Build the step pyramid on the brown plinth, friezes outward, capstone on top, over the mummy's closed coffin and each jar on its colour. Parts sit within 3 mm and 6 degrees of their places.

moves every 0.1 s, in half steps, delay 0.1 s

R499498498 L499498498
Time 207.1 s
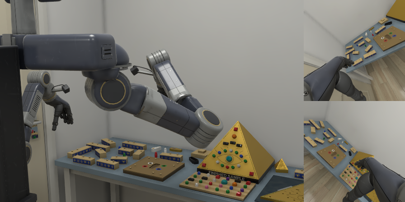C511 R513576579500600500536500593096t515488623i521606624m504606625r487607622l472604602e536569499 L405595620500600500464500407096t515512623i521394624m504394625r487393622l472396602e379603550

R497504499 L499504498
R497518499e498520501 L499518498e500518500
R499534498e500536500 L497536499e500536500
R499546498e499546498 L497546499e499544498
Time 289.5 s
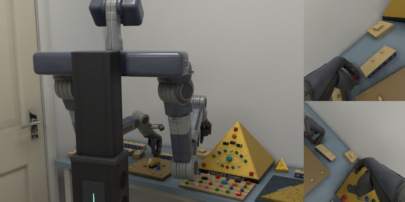C511 R553626650500600500530500595041t515519625i523574625m507574625r490540566l479539560e530626570 L504653693500600500447500415005t515464624i524446626m506442625r490460563l479460557e432622621

Lt501490497r500500497l500500498
Lm500506498r500500497l500500498
L497494499t501489497i498506498r500500497l500499498
L497484499l500499498
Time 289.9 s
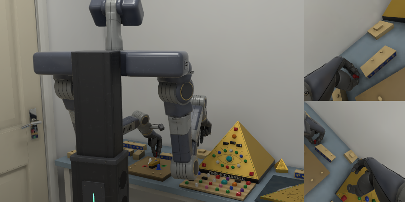C511 R553626650500600500530500595041t515519625i523574625m507574625r490540566l479539560e530626570 L504653693500600500447500415005t515464624i524446626m506442625r490460559l479460554e432622621

L499464498r500499498l500499498
L499440498
L496434489500498500500
L491446474500496500500r499499499l500499499
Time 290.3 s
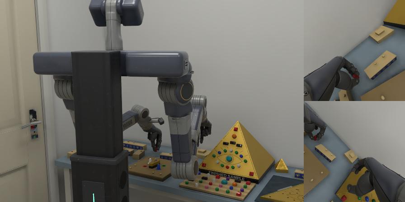C511 R553626650500600500530500595041t515519625i523574625m507574625r490540566l479539560e530626570 L504644693500600501447501415005t515464624i524446626m506442625r491459557l478459552e433621623

L484464446500492500500
L476484417498486501500
L467498393498482501500t502489496m499506497r500498499
L462500378500478500500
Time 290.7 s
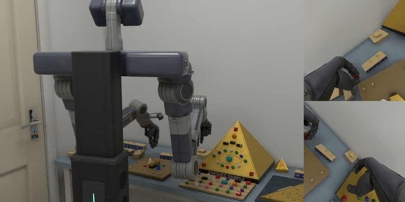C511 R553626650500600500530500595041t515519625i523574625m507574625r490540566l479539560e530626570 L500637679500600500455500411005t515464624i524446626m506442625r490458556l478458551e431623618

L462502378500478500500
L465506392498482501500
L474516418499486503500
L484530446499490503500
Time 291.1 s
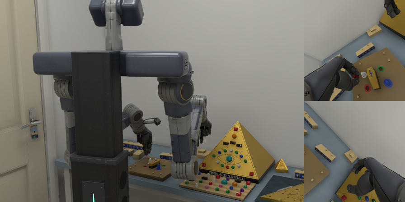C511 R553626650500600500530500595041t515519625i523574625m507574625r490540566l479539560e530626570 L492638654501600500468501405004t515463624i524446626m505442625r490457556l478458551e422626602

L490538472
L496538489
L499528496
L497516499
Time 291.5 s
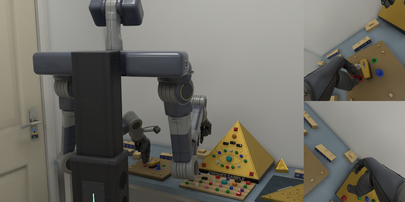C511 R553626650500600500530500595041t515519625i523574625m507574625r490540566l479539560e530626570 L491646649500600500471500404004t515463624i524446626m505442625r490457556l478458551e417626595

L497508499
hold
hold
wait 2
Lt501490497i499507497
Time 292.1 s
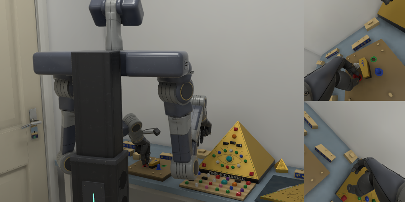C511 R553626650500600500530500595041t515519625i523574625m507574625r490540566l479539560e530626570 L490647649500600500471500404004t515463624i524446626m505442625r490457556l478458551e416626594

hold
hold
L501500497506500498500
L502502495509500497500
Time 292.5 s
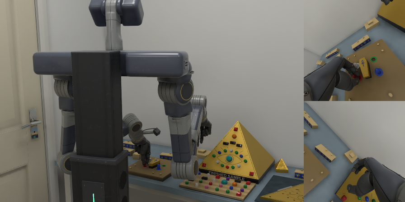C511 R553626650500600500530500595041t515519625i523574625m507574625r490540566l479539560e530626570 L491647649500600500471500404004t515464624i525447625m505442625r490457556l478458551e416626594

L501508496
L497512499
L497510499
L499506498
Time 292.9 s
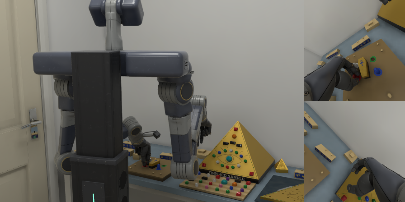C511 R553626650500600500530500595041t515519625i523574625m507574625r490540566l479539560e530626570 L491649649501600504471504404004t515464624i525447625m505442625r490457556l478458551e415626592

Li498504498
hold
hold
hold
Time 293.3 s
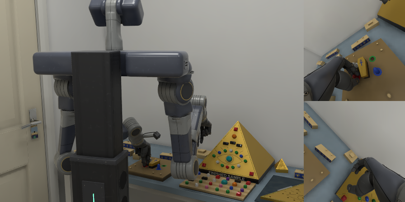C511 R553626650500600500530500595041t515519625i523574625m507574625r490540566l479539560e530626570 L491650649501600504471504404004t515464624i524447625m505442625r490457556l478458551e414626592

hold
Lt500495498i499503499m500503498
Lt500501500i500501500m500501500
Lt500501500i500498500m500499500
Lt500502500i500497500m500497500
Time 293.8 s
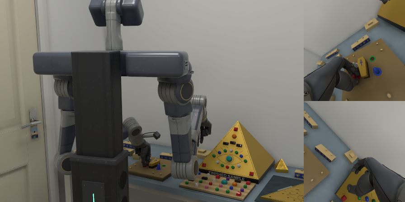C511 R553626650500600500530500595041t515519625i523574625m507574625r490540566l479539560e530626570 L491650649501600504471504404006t515465624i524446625m505442625r490457556l478458551e414626592

Lt500503500i500496500m500496500
Lt500506500i501490500m500493500r500501502l500501501
Li500491500m501496500r500504503l501502505
Lr500501505l500501503
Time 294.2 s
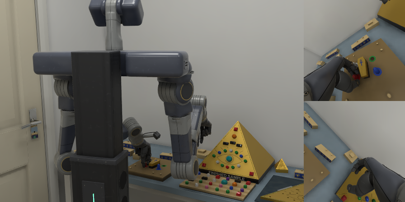C511 R553626650500600500530500595041t515519625i523574625m507574625r490540566l479539560e530626570 L491650649501600504471504404018t515470624i525438625m505435625r490458557l478458552e414626592

Li499498500r500501503l501502505
Lr500499505l500500503
Ll500500502
Lr500499503l500500502
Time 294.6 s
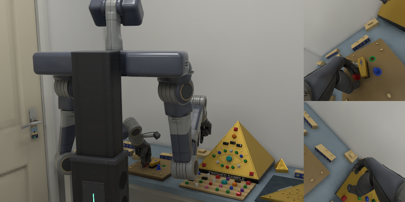C511 R553626650500600500530500595041t515519625i523574625m507574625r490540566l479539560e530626570 L491650649501600504471504404022t515471624i524435625m506435625r490459563l478460557e414626592

Lr500500502
hold
Lr500501501
L497494499t500502500i500498500m500498500r500501501l501501501
L497488499
L500474500m500498500
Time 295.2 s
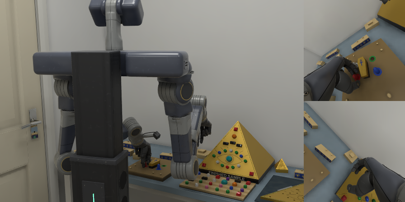C511 R553626650500600500530500595041t515519625i523574625m507574625r490540566l479539560e530626570 L491650649501600504471504404023t515472624i524434625m506434625r490459566l478461559e414626592

L500456500
L497454503500498500500
L491468510500494500500
L481484525500484500500
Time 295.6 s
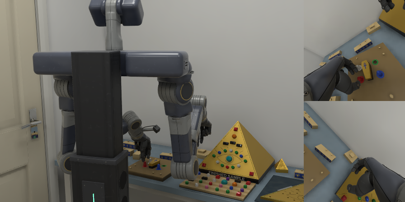C511 R553626650500600500530500595041t515519625i523574625m507574625r490540566l479539560e530626570 L491642650501600504472504404026t514473624i524433625m506432625r490460566l479461560e417626595

L467494547498472501500
L454498569498462501500
L441500586498454501500
L433500595497448499500
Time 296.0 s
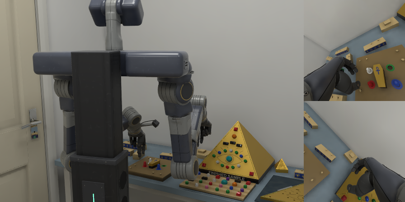C511 R553626650500600500530500595041t515519625i523574625m507574625r490540566l479539560e530626570 L484640660500600503491503400026t514473624i524433625m506432625r490460566l479461560e420626599

L433498599497444499500
L438502591498448501500
L446506578500456500500
L461512558500468500500
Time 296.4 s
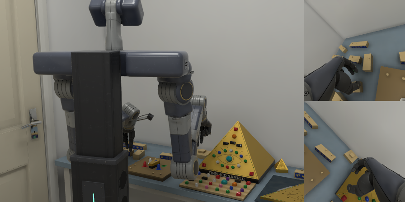C511 R553626650500600500530500595041t515519625i523574625m507574625r490540566l479539560e530626570 L470640681500600500530500405026t514473624i524433625m506432625r490460566l479461560e426625608

L474520536500480500500
L485520518502488499500
L493512504
L497506499
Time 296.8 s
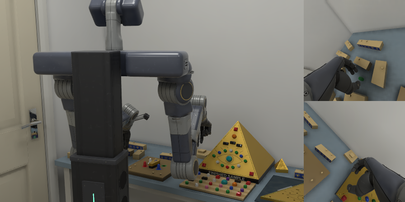C511 R553626650500600500530500595041t515519625i523574625m507574625r490540566l479539560e530626570 L464644690500600500547500412026t514473624i524433625m506432625r490460566l479461560e428625612

hold
hold
hold
L501510497
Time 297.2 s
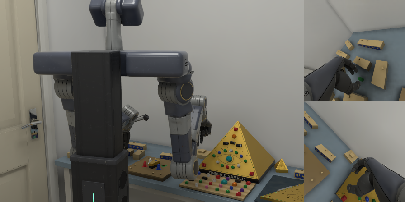C511 R553626650500600500530500595041t515519625i523574625m507574625r490540566l479539560e530626570 L463645690500600501547500412026t514473624i524433625m506432625r490460566l479461560e428625612

L501524497498500501500
L499532496
L499532498
L497524499
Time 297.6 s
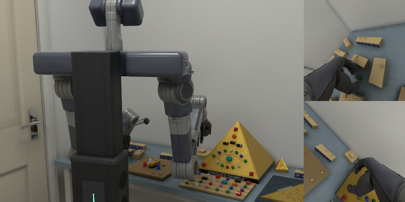C511 R553626650500600500530500595041t515519625i523574625m507574625r490540566l479539560e530626570 L464650690500600500547500412026t514473624i524433625m506432625r490460566l479461560e427625611

L497512499
hold
L499500498
hold
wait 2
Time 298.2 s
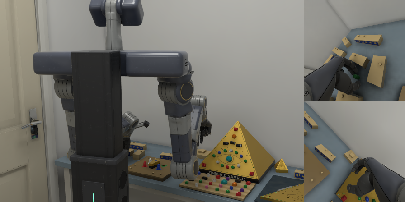C511 R553626650500600500530500595041t515519625i523574625m507574625r490540566l479539560e530626570 L464653690500600500547500412026t514473624i524433625m506432625r490460566l479461560e426625609

Lt501495500i500505500m500505500
hold
Lt500495500i500505500m500505500
Lt500496500i500505500m500505500
Lt500497500i500505500m500505500
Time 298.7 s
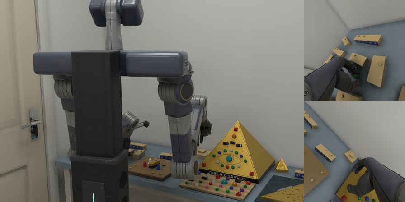C511 R553626650500600500530500595041t515519625i523574625m507574625r490540566l479539560e530626570 L464653690500600500547500412015t515468624i524438625m506438625r490460566l479461560e426625609

Lt500496500i500505500m500505500
Lt500496500i500505500m500505500
Lt500501500m500505500
Lt500496499i499502499m500501499
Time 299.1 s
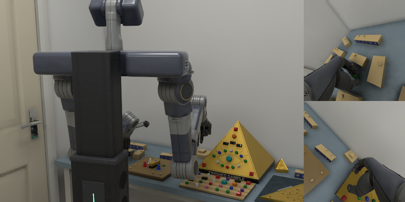C511 R553626650500600500530500595041t515519625i523574625m507574625r490540566l479539559e530626570 L464653690500600500547500412008t515466625i524443626m506443626r490460566l479461560e426625609

Lt501491497i499503498m500502498r500500498l500499498
Lt501486495i499504498m500503497r500500497l501500497
Lt501488496r500500497l501500497
Li499506498m499505498r500500497l501500497
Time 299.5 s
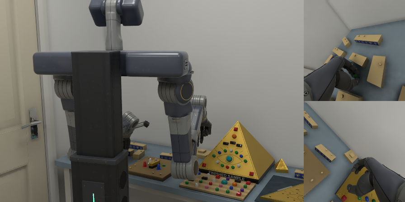C511 R553626650500600500530500595041t515519625i523574625m507574625r490540566l479539560e530626570 L464653690500600500547500412006t515464624i524443625m507443625r490460564l479461557e426625609

Lt501490497m499506498r500500497
Lr500500497l500500498
Lr500500497l500500498
hold
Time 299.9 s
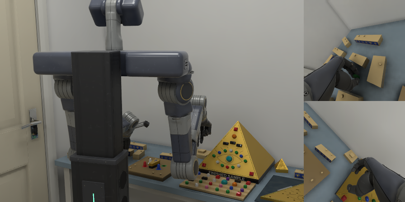C511 R553626650500600500530500595041t515519625i523574625m507574625r490540566l479539560e530626570 L464653690500600500547500412005t515464624i524443625m506444625r491460560l479461554e426625609

L499494498r500499497l500499498
L499486498
L499468498
L499446498500502500500r499499499l500499499
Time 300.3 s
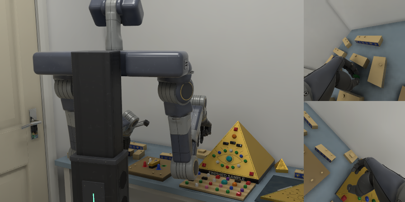C511 R553626650500600500530500595041t515519625i523574625m507574625r490540566l479539560e530626570 L464651690500600500547500412005t515464624i524443625m506444625r491459557l479460552e427625610

L504438494500506500500
L513444487500510500500
L529460473500522500500i498507498m500504498r500498499l500499499
L551480457500538500500
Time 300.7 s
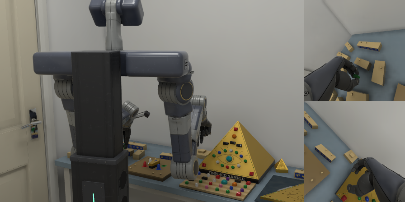C511 R553626650500600500530500595041t515519625i523574625m507574625r490540566l479539560e530626570 L466639688500600500542500409005t515464624i524443625m506444625r490458556l478459551e428624613

L569494443500554500500
L584500429500566500500
L592500422500572500500
L595500419499574498500
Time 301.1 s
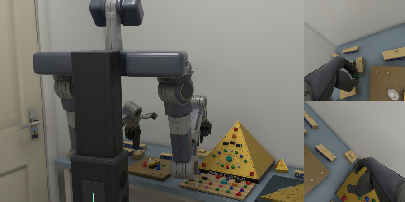C511 R553626650500600500530500595041t515519625i523574625m507574625r490540566l479539560e530626570 L482638675499600500499500400005t515464624i524444626m506444625r490457556l478458550e427625609

L593500420499574498500
L592498422499572498500
L584502431499564498500e506498517
L569508443499552498500
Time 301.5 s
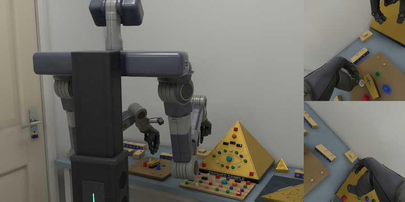C511 R553626650500600500530500595041t515519625i523574625m507574625r490540566l479539560e530626570 L503638658500600500447500415005t515464624i524444626m506444625r490457556l478458550e426625608

L547518459500538500500
L528528476500524500500
L511534488499510498500
L502532495
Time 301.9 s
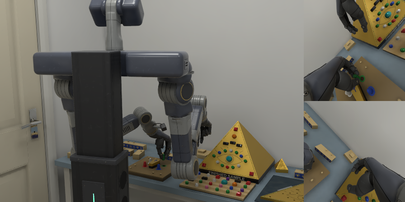C511 R553626650500600500530500595041t515519625i523574625m507574625r490540566l479539560e530626570 L512643650499600500427500431005t515464624i524444626m506444625r490457556l478458550e427625609

L499524498
L498514501
hold
hold
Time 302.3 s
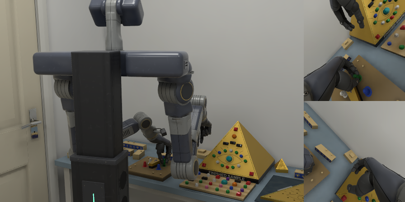C511 R553626650500600500530500595041t515519625i523574625m507574625r490540566l479539560e530626570 L513647650500600500427500431005t515464624i524444626m506444625r490457556l478458550e425626607

hold
hold
L499500498500502500500
hold
hold
L497498499
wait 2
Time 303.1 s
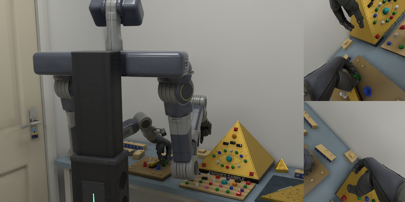C511 R553626650500600500530500595041t515519625i523574625m507574625r490540566l479539560e530626570 L513647650500600500427500432005t515464624i524444626m506444625r490457556l478458550e425626607

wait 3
L497502499500500494500
L496504499499500490500
L496508499
L498510501501500497500
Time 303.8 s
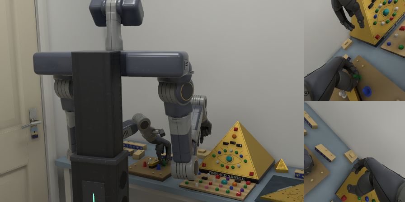C511 R553626650500600500530500595041t515519625i523574625m507574625r490540566l479539560e530626570 L512648650504600499427502432005t515464624i524444626m506444625r490457556l478458550e424626605

L500510500
L499506498
hold
L497500499
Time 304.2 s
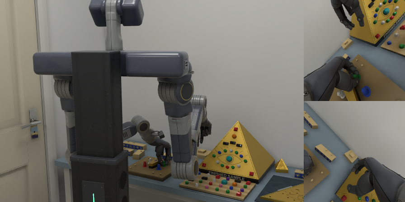C511 R553626650500600500530500595041t515519625i523574625m507574625r490540566l479539560e530626570 L513650650505600500427503432005t515464624i524444626m506444625r490457556l478458550e423626604

hold
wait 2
Lt500495499i499504499m500502500
Lt500501500i500501500m500501500
Lt500501500i500498500m500499500
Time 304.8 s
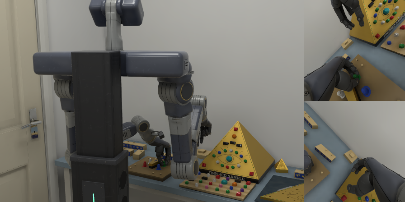C511 R553626650500600500530500595041t515519625i523574625m507574625r490540566l479539559e530626570 L512650650505600500427503432007t515465624i524443626m506444625r490457556l478458550e423626604

Lt500502500i500497500m500497500
Lt500503500i500496500m500496500
Lt500506500i500493500m500492500r500501502l500501501
Lt500507500m500494500r500503503l501502505
Lt500507500r500501505l500501504
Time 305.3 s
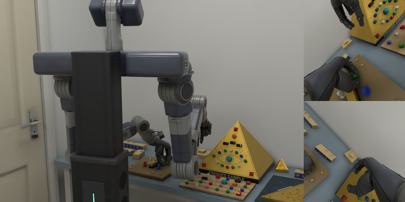C511 R553626650500600500530500595041t515519625i523574625m507574625r490540566l479539559e530626570 L512650650505600500427503432015t515469624i524438626m506439625r490457556l478458551e423626604

Lt500505500r500501503l501502504
Lr500500502l500501504
Lr500500502l501501504
Lr500500502l500500503
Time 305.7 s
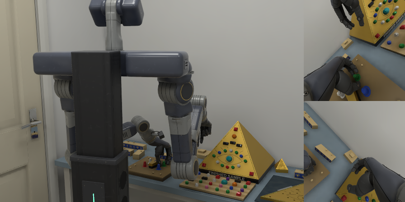C511 R553626650500600500530500595041t515519625i523574625m507574625r490540566l479539560e530626570 L512650650505600500427503432025t515475624i524435626m506435625r490459561l478461556e423626604

Lt500500501r500500502
Lr500500502
Lt501499501r500500502
L499496498t501510500i500491499m500490500r500500502
L499486498t501514500i500489500m500489500
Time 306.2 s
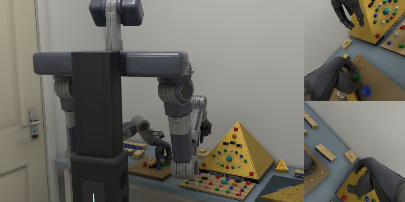C511 R553626650500600500530500595041t515519625i523574625m507574625r490540566l479539560e530626570 L512650650505600500427503432025t515475625i524434626m506435625r490459565l478461559e423626604

L498470501t500509500r500501501
L498452501t499500500i500497500
L493452511500498500500
L484468527
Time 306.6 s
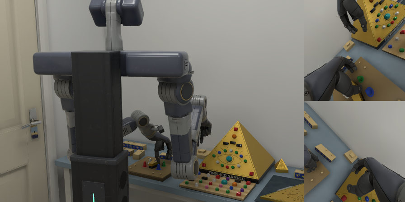C511 R553626650500600500530500595041t515519625i523574625m507574625r490540566l479539560e530626570 L512643650505600500427503432045t515484625i524424626m506424625r490460566l478461559e424626606

L473486550500496500500
L461494572500494500500
L450498593501492502500
L441500607501492502500
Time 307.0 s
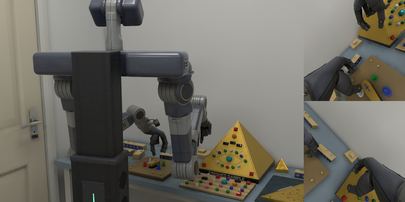C511 R553626650500600500530500595041t515519625i523574625m507574625r490540566l479539560e530626570 L506640664504600500429503429044t515483625i524424626m506424625r490460566l478461559e426625609

L440500614501490502500
L440500614501490502500
L440498614501490502500
L440498614501492502500
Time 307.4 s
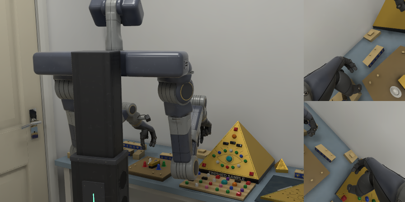C511 R553626650500600500530500595041t515519625i523574625m507574625r490540566l479539560e530626570 L492640689503600500435502424044t515483625i524424626m506424625r490460566l478461559e427624617

L440498614501492502500
L440498614501490502500
L441498611503490501500
L442498609503490501500
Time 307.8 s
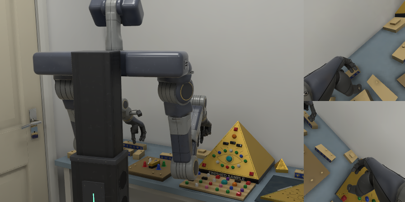C511 R553626650500600500530500595041t515519625i523574625m507574625r490540566l479539560e530626570 L479640714501600499440500420044t515483625i524424626m506424625r490460566l478461559e428619630

L448500596501492502500
L459502577501494502500
L471510552503496501500
L484518529502496499500
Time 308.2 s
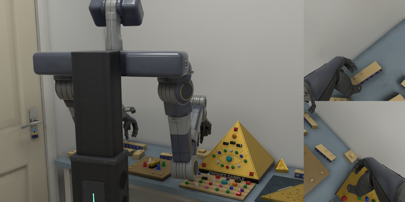C511 R553626650500600500530500595041t515519625i523574625m507574625r490540566l479539560e530626570 L469641734500600499444500417044t515483625i524424625m506424625r490460566l478461559e427611643

L493520511
L496512501
L499506498
hold
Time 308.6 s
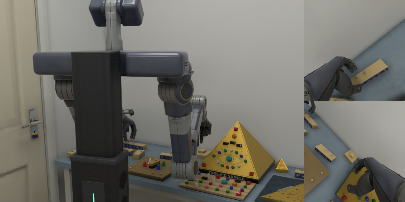C511 R553626650500600500530500595041t515519625i523574625m507574625r490540566l479539560e530626570 L467644737500600500445500416044t515483625i524424626m506424625r490460566l478461559e427609645

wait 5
L501498497
hold
hold
hold
L497508499
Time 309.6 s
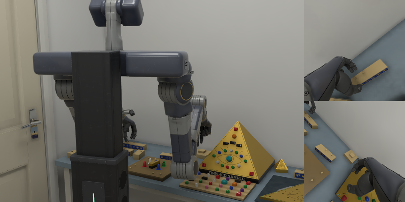C511 R553626650500600500530500595041t515519625i523574625m507574625r490540566l479539560e530626570 L468644737500600500445500416044t515483625i524424625m506424625r490460566l478461559e427609645

L497520497
L497526497
L499526498
L499518498
